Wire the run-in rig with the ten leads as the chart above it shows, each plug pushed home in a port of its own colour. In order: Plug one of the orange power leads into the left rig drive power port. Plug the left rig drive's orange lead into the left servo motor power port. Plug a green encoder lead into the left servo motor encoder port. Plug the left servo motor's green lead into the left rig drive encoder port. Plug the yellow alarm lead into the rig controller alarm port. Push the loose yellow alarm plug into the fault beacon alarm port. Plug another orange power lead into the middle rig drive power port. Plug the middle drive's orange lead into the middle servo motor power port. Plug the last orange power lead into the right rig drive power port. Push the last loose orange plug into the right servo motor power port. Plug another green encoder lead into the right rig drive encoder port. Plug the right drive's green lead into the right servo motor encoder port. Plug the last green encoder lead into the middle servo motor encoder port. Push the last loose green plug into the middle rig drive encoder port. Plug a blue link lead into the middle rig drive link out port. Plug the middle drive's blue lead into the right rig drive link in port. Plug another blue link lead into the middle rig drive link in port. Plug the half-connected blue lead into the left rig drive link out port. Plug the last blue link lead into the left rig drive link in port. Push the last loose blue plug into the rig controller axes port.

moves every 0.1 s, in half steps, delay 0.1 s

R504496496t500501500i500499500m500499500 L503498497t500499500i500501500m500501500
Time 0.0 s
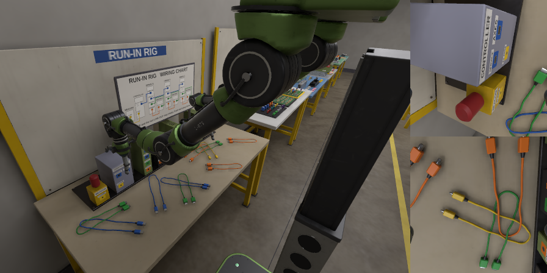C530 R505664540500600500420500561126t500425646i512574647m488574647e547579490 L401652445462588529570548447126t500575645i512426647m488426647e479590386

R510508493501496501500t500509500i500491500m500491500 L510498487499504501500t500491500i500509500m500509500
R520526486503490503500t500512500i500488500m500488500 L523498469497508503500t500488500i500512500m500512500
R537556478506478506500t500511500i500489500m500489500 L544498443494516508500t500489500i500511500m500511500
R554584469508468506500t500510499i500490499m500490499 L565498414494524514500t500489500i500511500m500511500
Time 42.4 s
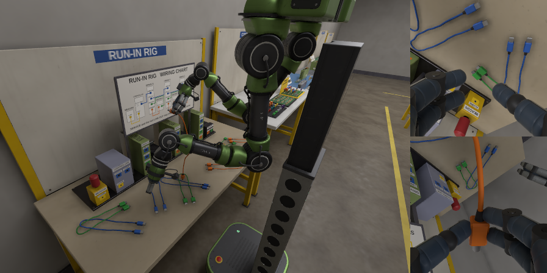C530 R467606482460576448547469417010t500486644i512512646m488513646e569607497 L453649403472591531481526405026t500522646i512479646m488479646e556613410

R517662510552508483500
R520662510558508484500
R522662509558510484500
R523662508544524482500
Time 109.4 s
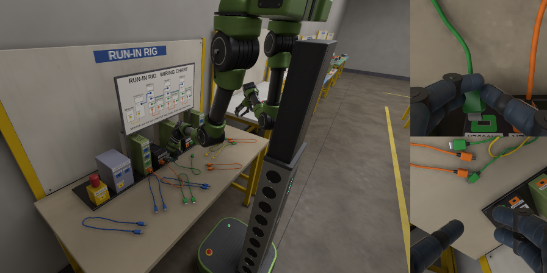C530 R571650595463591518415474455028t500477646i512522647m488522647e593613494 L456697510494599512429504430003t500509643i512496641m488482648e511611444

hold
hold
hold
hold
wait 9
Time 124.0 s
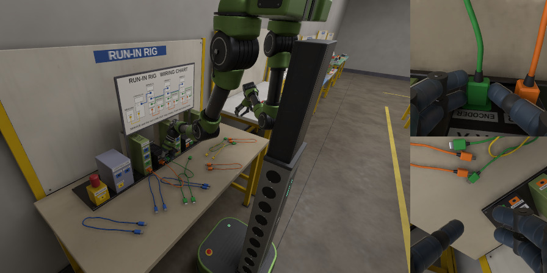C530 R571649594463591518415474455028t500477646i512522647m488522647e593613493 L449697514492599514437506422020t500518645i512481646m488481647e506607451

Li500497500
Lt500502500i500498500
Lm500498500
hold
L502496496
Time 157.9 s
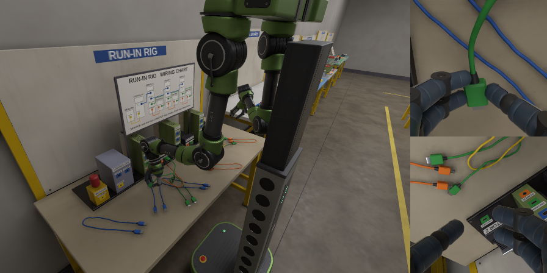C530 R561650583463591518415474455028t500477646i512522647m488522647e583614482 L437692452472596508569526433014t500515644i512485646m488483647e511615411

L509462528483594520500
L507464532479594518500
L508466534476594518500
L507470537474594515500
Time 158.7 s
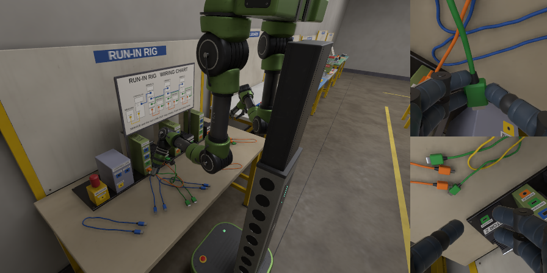C530 R561650583463591518415474455028t500477646i512522647m488522647e583614482 L439683463471594516474508404014t500515644i512485646m488483647e516615407

L503500548469592495500
L489508556472578489500
L474512562475560483500
L460512560482536483500
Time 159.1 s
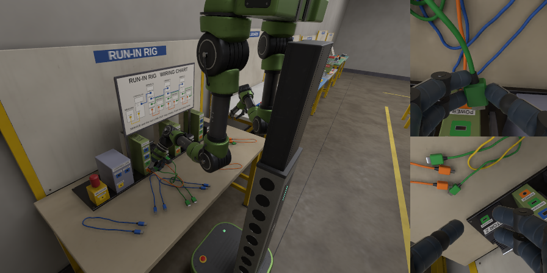C530 R561650583463591518415474455028t500477646i512522647m488522647e583614482 L439683471481598512433496426014t500515644i512485646m488483647e512615411

L456508548489518486500
L467504529
hold
hold
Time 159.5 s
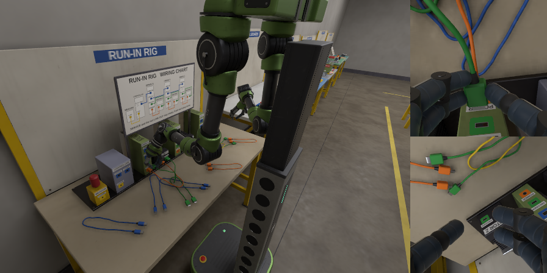C530 R561650583463591518415474455028t500477646i512522647m488522647e583614482 L433685479490599507424497435014t500514644i512485646m488483647e505614420

hold
hold
hold
hold
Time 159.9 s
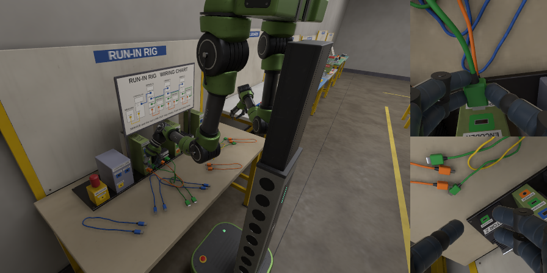C530 R561650583463591518415474455028t500477646i512522647m488522647e583614482 L433685479490599507425497434014t500514644i512485646m488483647e505614420

hold
hold
L499500498
hold
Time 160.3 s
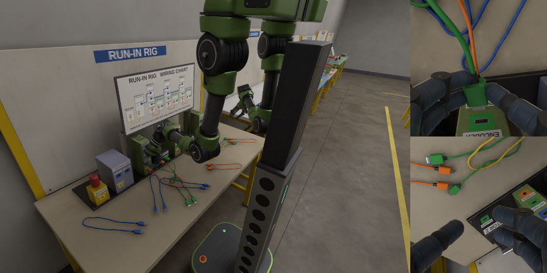C530 R561650583463591518415474455028t500477646i512522647m488522647e583614482 L433685479490599507425497434014t500514644i512485646m488483647e505614420

hold
hold
L502498499
hold
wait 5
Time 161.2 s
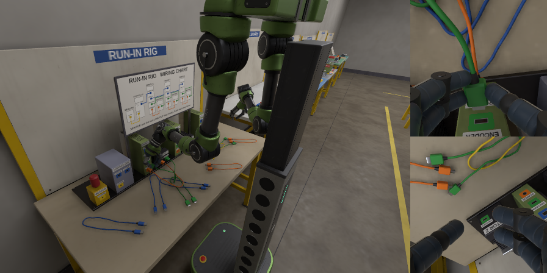C530 R561650583463591518415474455028t500477646i512522647m488522647e583614482 L433685479490599507425497434014t500514644i512485646m488483647e505614420

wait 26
L497500502
L492500506
L486500511499500498500
L483498510
L483498510
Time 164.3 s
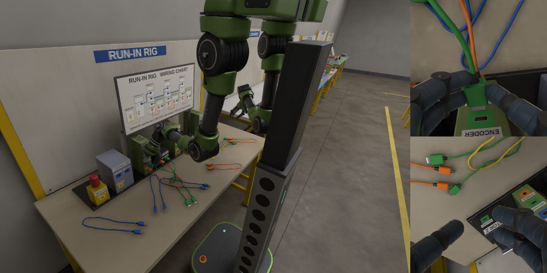C530 R561650583463591518415474455028t500477646i512522647m488522647e583614482 L431685480490599506425497434014t500514644i512485646m488483647e503614422

L486498508
L489498508
L489498508
L487498510
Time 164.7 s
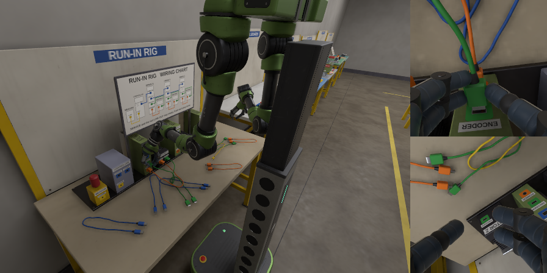C530 R561650583463591518415474455028t500477646i512522647m488522647e583614482 L429685482491599506425497434014t500514644i512485646m488483647e501613424

L487498510
hold
hold
hold
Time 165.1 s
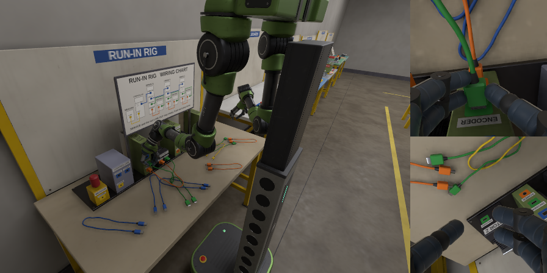C530 R561650583463591518415474455028t500477646i512522647m488522647e583614482 L428685483491599506425497434014t500514644i512484646m488483647e500613426

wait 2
L490498507
L486498511
L482498513
L481496514
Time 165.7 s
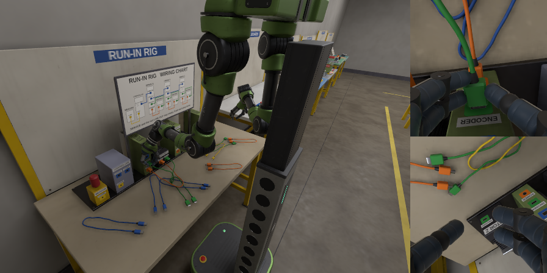C530 R561650583463591518415474455028t500477646i512522647m488522647e583614482 L427686483491599506424497435013t500514644i512484646m488482647e499612427

hold
L489498508
L495498504
L502498499
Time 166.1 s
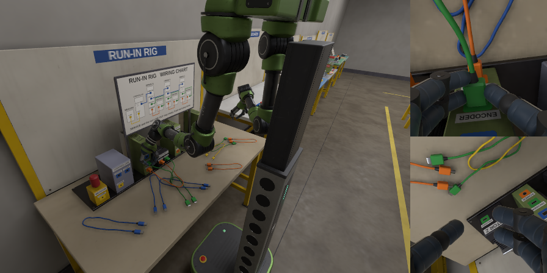C530 R561650582463591518415474455028t500477646i512522647m488522647e583614482 L426685483491599505424497435014t500514644i512484646m488482647e498612427

L505498496
L508498494
L508498494
hold
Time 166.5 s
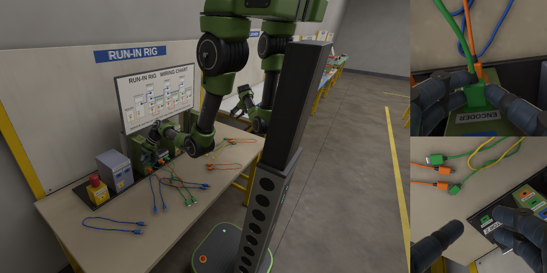C530 R561650583463591518415474455028t500477646i512522647m488522647e583614482 L427685483491599506424497435013t500514644i512484646m488482647e500613426

hold
hold
L505498496t500487495i500510496m500514495
L502498499t500496498i500503498m500506497
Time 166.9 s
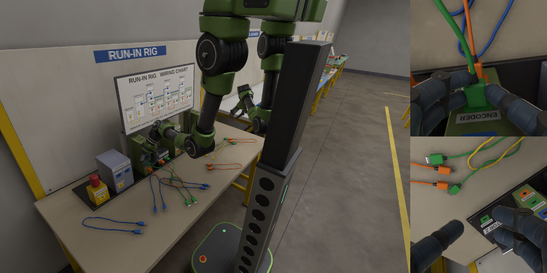C530 R561650583463591518415474455028t500477646i512522647m488522647e583614482 L427685483490599506425497434014t500515644i512484646m488482647e500613426

Lt500507501i500495500m500497499
Lt500511501i500492500m500494499
Lt500511501i500491501m500494499
Lt500507501i500494501m500495500
Lt500502500i500498500m500498500
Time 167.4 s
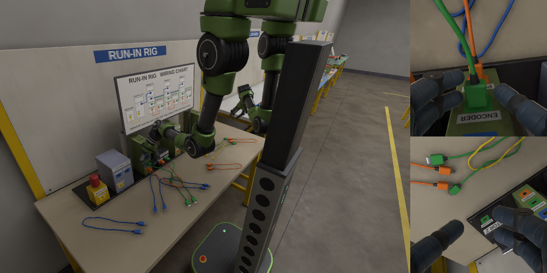C530 R561650583463591518415474455028t500477646i512522647m488522647e583614482 L427685483491599506425497434032t500526645i512476646m488476646e500613426

hold
R499500498500502500500t500503500i500497500m500497500 L502496499t500499500
R498508501496512501500t500505498i500497499m500497499 L510484493
R495518504488524504500t500502500i500498500m500498500 L518470484
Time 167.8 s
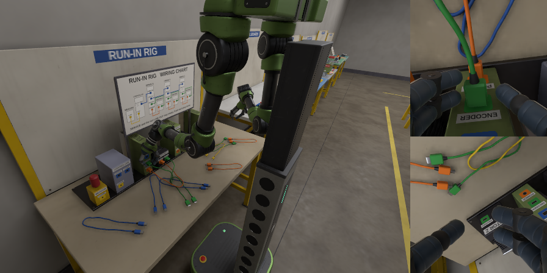C530 R561651583463591518414474456024t500479645i512520646m488520646e583614482 L427685483491599506425497434032t500525645i512476646m488476646e500613426

R490536507480544507500t500506498i500496499m500496499 L528458467
R484550509473562510500t500499500i500501500m500501500 L532450446
R481562511467576512500t500499501i500500501m500500501 L526446414504492502500
R478568514465584516500i500501501m500501501 L514444385508484504500
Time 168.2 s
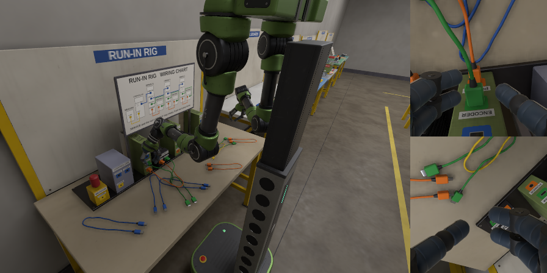C530 R559657584463591517407466485022t500481645i512519646m488519646e582615489 L431678477490599507425497434032t500525645i512476646m488476646e506615419

R479572515464588519500 L504444360514472505500
R478574514465590521500 L495444349518464507500
R479574515465592521500 L493444343519458506500
R479574515465592523500 L491444343520456507500
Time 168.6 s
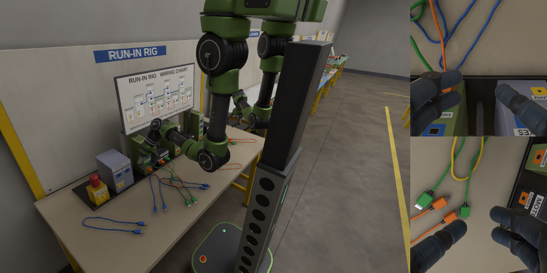C530 R555669587462591518417458536023t500480646i512519647m488520647e580615499 L431669455486598513437501422032t500525645i512476646m488476646e517615406

R478574514463592525500 L491444343522456506500
R477574512465590526500 L491444343524456505500
R472570503462590526500 L491444343524458505500
R465566493461590524500 L492446344524458502500
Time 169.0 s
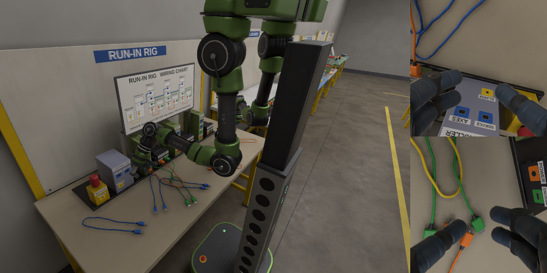C530 R551681589459589520451460577023t500480646i512519647m488520647e578615507 L429660431479595522456511411032t500525645i512476646m488476646e528614403

R458554477459590523500 L491448350522460503500
R451540464458588521500 L490452363521462502500
R449524451456588518500 L491460384518470501500
R449510441454588515500 L495470412513476500500
